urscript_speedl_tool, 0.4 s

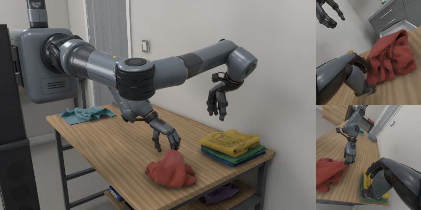R 208 309 913, -1 100 -1, -28 1 96, 44, tips 17 17 124, 26 77 125, 6 77 124, -15 77 121. L 25 503 1029, 11 99 -7, -87 13 47, 45, tips 17 -16 124, 26 -77 125, 6 -78 125, -15 -77 121. Base. Camera 1335, -1 29 96, 100 2 0

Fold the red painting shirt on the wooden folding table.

speedl(in_tool([0.000, 0.000, 0.000, 0.00, 0.00, 0.00]), a=5) # right
rq_move(140) # right
set_thumb([0.000, 0.000, 0.000]) # right
set_index([0.000, 0.000, 0.000]) # right
set_middle([0.000, 0.000, 0.000]) # right
set_ring([0.000, 0.000, 0.000]) # right
speedl(in_tool([0.000, -0.006, 0.049, -0.09, -0.01, 0.00]), a=5) # left
rq_move(136) # left
set_thumb([0.000, 0.000, 0.000]) # left
set_index([0.000, 0.000, 0.000]) # left
set_middle([0.000, 0.000, 0.000]) # left
set_ring([0.000, 0.000, 0.000]) # left
set_base([0.000, 0.000, 0.000])
